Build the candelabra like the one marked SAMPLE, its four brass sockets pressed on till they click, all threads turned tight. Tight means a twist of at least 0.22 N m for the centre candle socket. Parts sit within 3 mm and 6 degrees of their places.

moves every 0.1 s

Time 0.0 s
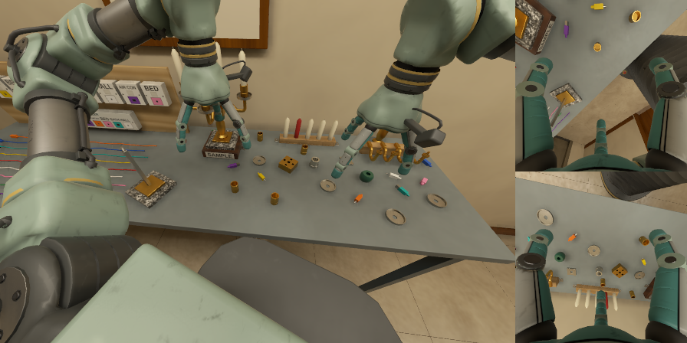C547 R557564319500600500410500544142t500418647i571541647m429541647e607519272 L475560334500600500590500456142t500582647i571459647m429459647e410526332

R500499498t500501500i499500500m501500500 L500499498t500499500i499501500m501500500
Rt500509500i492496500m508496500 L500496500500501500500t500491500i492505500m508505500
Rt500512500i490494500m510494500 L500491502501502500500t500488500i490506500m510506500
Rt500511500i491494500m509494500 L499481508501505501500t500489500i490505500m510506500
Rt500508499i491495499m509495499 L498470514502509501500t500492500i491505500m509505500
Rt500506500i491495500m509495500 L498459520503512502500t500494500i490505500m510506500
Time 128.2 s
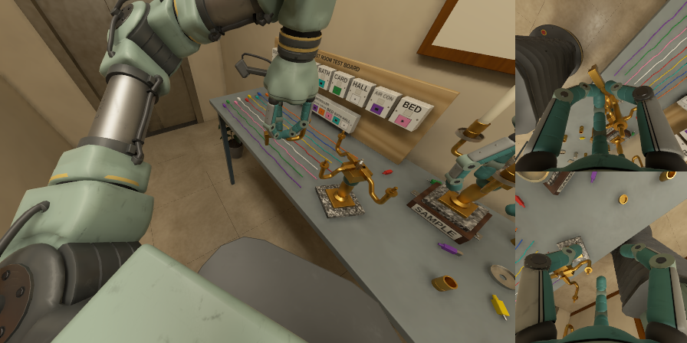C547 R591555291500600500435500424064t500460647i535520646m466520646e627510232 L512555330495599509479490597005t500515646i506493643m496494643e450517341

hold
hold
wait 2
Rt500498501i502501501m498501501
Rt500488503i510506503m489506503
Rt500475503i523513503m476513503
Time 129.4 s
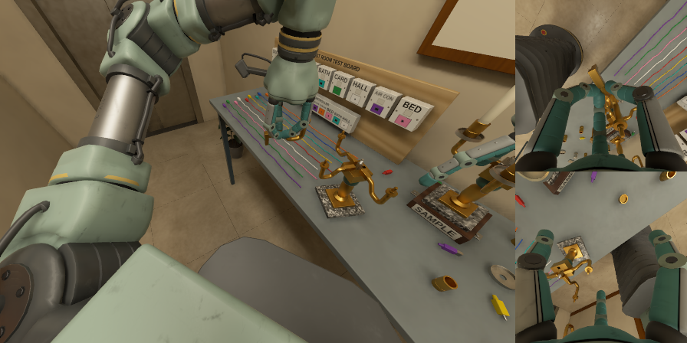C547 R591555291500600500435500424142t500418647i570541647m429541647e627509233 L512555330495599509479490597005t500515646i506493643m496494643e450517341

Rt500499499 Lm515513486
B502499496
B507496483
B514493465
Li483513486m516513486 B521489448
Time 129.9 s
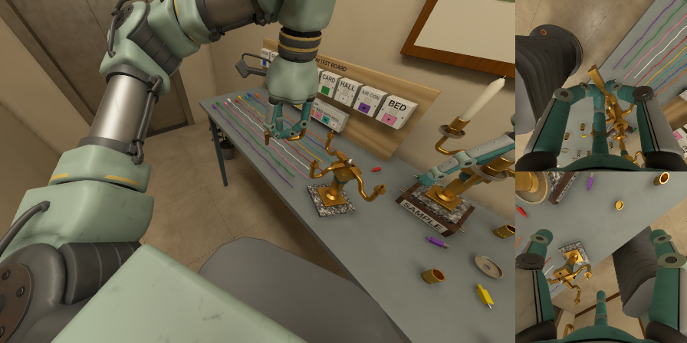C547 R591554292501600500435501424142t500418646i571541647m429541647e627509235 L513555330496599509479490597005t500515646i506494643m495494643e449517340

B525486438
B526485435
B524487440
L497497495501500500500 B520489450
B513492465
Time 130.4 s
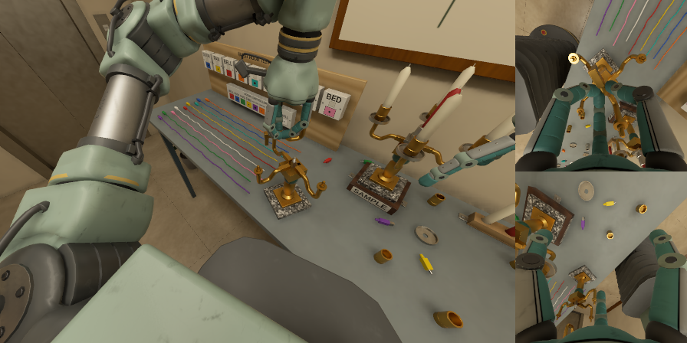C547 R590555291500600500435500424142t500418646i571541647m429541647e625509233 L512555329494599509479490597005t500515646i506494643m495494643e447517339

L494497497 B506496483
hold
hold
hold
hold
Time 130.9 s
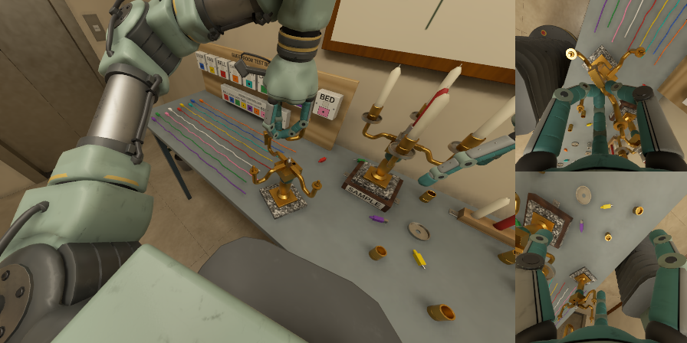C547 R591555291500600500435501424142t500418646i571541647m429541647e628509233 L512555330495599510479490597005t500515646i506494643m495494643e451517341

hold
hold
hold
hold
hold
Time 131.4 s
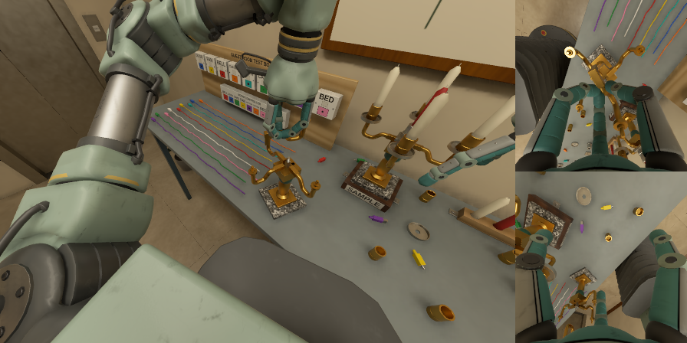C547 R591555291500600500435500424142t500418646i571541647m429541647e627509233 L512555330495599510479490597005t500515646i506494643m495494643e450517340

hold
hold
hold
Rt500508500i493496500m507496500 L504500501500499500500
Rt500513500i490494500m510494500 L511502503500497499500
Rt500512500i490494500m509495500 L523505507500493499500
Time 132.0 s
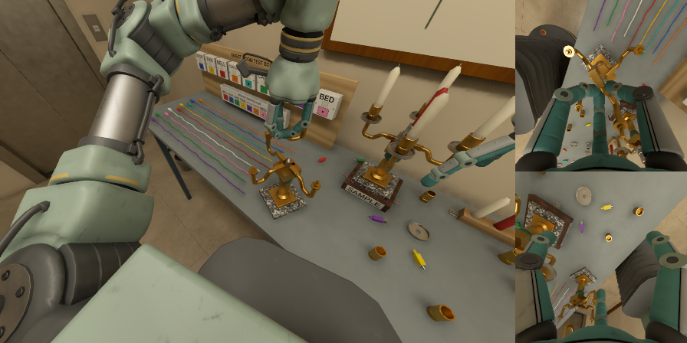C547 R591555291500600500435500424134t500425647i565538647m435537647e627509233 L513555330495599509478490597005t500515646i506494643m495494643e452517341

Rt500509500i491495500m509495500 L533509511501490499500
Rt500506500i491494500m509495500 L540516513501487499500
Rt500505500i490494500m509495500 L541522514501486498500
Rt500505500i491494500m509495500 L533529511500485498500
Rt500506500i490495500m509495500 L523532508501486498500
